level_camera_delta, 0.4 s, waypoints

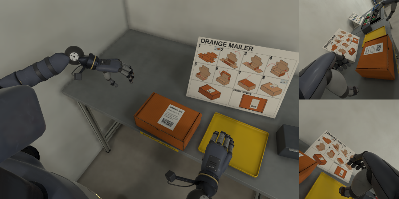R 180 658 315, 35 67 65, 32 -74 59, 64, tips 15 8 124, 21 86 126, 4 86 125, -13 87 122, -28 88 109. L -160 618 603, 33 94 1, -94 33 -3, 58, tips 15 -11 124, 21 -83 126, 4 -83 125, -13 -84 122, -27 -86 110. Base. Camera 1675, -6 78 63, 100 7 0

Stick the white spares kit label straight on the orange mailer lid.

done
